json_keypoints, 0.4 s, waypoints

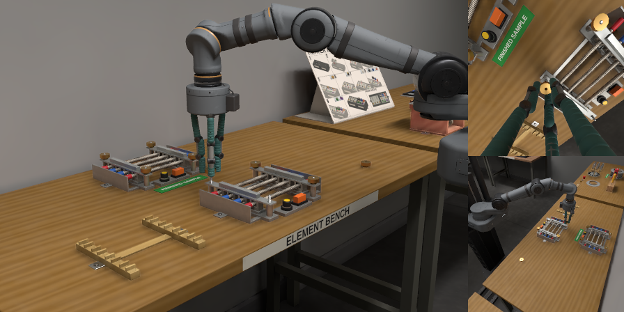R 616 358 79, 0 0 -100, -15 -99 0, 25. Base. Camera -287 1232 487, 66 -70 -29, -73 -68 -1
{"arm": {"points": [616.4, 357.7, 198.6, 619.7, 379.9, 78.5, 612.8, 335.2, 78.6]}, "base": [0.0, 0.0, 0.000]}

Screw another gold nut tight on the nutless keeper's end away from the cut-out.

{"arm": {"points": [617.1, 356.5, 196.9, 618.6, 367.0, 76.9, 615.3, 345.8, 77.0]}}
